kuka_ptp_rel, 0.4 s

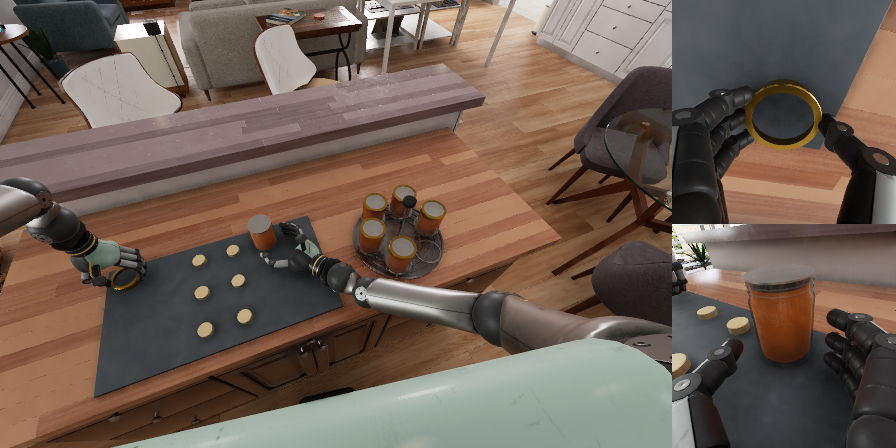R joints 26 22 -74 76 19 6 128, 593 76 54, 70 70 -13, 71 -70 0, 79, tips 0 -49 145, 23 47 147, 0 47 147, -23 47 147. L joints 78 51 -106 60 -65 6 29, 566 485 48, -1 0 -100, -31 95 0, 65, tips 0 41 145, 23 -35 147, 0 -42 147, -23 -35 147. Torso joints 930. Base. Camera 129 -12 738, 58 -12 -80, -19 -98 0

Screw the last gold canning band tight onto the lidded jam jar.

R: PTP_REL {A1 2.36, A2 -5.85, A3 0.85, A4 -7.74, A5 -1.62, A6 1.45, A7 0.41}
R: GRIP(78.4)
L: PTP_REL {A1 1.93, A2 -3.80, A3 6.09, A4 10.12, A5 -7.06, A6 -6.18, A7 33.28}
L: GRIP(50.1)
SET_torso({t1 1.2})
